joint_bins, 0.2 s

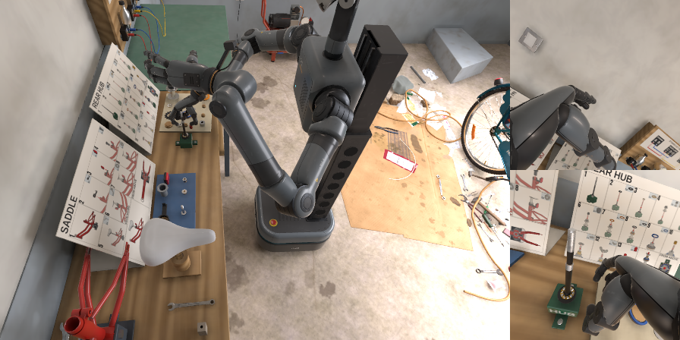R joints 48 52 -66 113 30 -62 96, 590 -52 863, 2 35 -94, 98 -17 -5, 27, tips 17 17 110, 27 77 113, 6 44 75, -13 40 66. L joints 32 59 15 115 -105 57 -95, 548 168 1321, 39 -91 -16, -92 -38 -8, 96, tips 17 13 122, 29 -106 123, 6 -107 125, -18 -107 121. Torso joints 617. Base. Camera 404 876 1754, -9 -60 -79, -100 6 7

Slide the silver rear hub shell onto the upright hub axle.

128 129 128 128 128 129 128 155 128 113 134 129 144 133 128 128 128 128 128 128 128 128 128 128 128 128 128 255 128 128 128 128 128 128 128 128 128 128 128 128 128 128 128 128
